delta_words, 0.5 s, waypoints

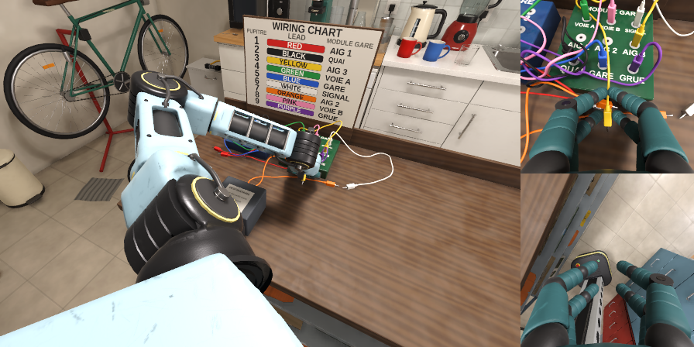R 430 340 -205, 0 100 0, 18 0 -98, 25, tips 19 -20 131, 19 20 131, -19 20 131, -19 -20 131. L 139 496 545, 20 78 59, 95 -1 -32, 0, tips 19 8 132, 19 -7 131, -19 -13 131, -19 14 131. Base. Head 66 44. Camera 535, 0 69 73, 100 0 0

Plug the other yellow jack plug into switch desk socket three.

R away 1 close 1t500500500i500501500m500500500r500500500 L left 7 up 45 away 5 tipaway 0t500476484i500534475m500536477r500464478 B500500500 E499500
